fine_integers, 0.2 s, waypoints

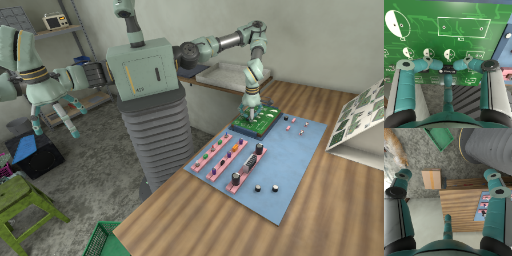R 354 -281 318, 0 0 -100, 0 100 0, 142, tips 0 -82 147, 71 41 147, -71 41 147. L 235 453 46, 0 2 -100, 91 -42 -1, 24, tips 0 20 132, 17 -10 133, -18 -11 133. Base. Camera 955 -1 624, -79 16 -59, 28 95 -12
35423,-28143,31828,1,-31393,-15,14210,0,-8183,14668,7069,4080,14675,-7071,4080,14674,23477,45316,4626,-26332,-16856,-117,2436,0,1964,13213,1718,-972,13259,-1838,-1050,13296,0,0,0

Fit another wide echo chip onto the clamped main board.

35413,-28138,31835,2,-31389,-22,14210,0,-8180,14669,7067,4080,14675,-7068,4079,14675,22691,44754,5359,-26579,-16611,-31,2264,0,1964,13211,1739,-995,13275,-1636,-918,13210,0,9,-2
